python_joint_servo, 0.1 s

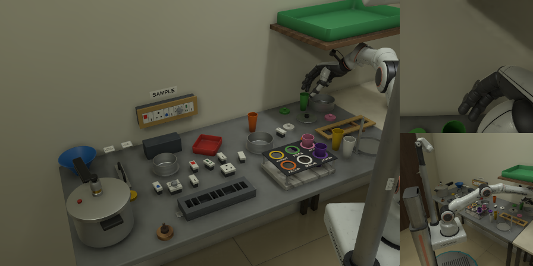R joints 7 57 48 31 60 -42, 891 85 103, -8 54 -84, 99 13 -1, 56, tips 21 28 177, 34 105 178, 9 105 178, -14 57 94, -30 55 84. Torso joints 424. Base. Camera -692 509 842, 85 6 -52, 4 -100 -6
arm.servo_j([0.121, 0.999, 0.834, 0.541, 1.041, -0.732])
arm.gripper.move(0.056)
arm.move_thumb(0.021, 0.028, 0.177)
arm.move_index(0.034, 0.105, 0.178)
arm.move_middle(0.009, 0.105, 0.178)
arm.move_ring(-0.014, 0.057, 0.094)
arm.move_little(-0.030, 0.055, 0.084)
torso.move(0.424)
base.move(0.000, 0.000, 0.000)

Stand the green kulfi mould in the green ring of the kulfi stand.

arm.servo_j([0.106, 1.005, 0.870, 0.578, 0.993, -0.744])
arm.gripper.move(0.037)
arm.move_thumb(0.021, 0.040, 0.177)
arm.move_index(0.034, 0.095, 0.178)
arm.move_middle(0.009, 0.095, 0.178)
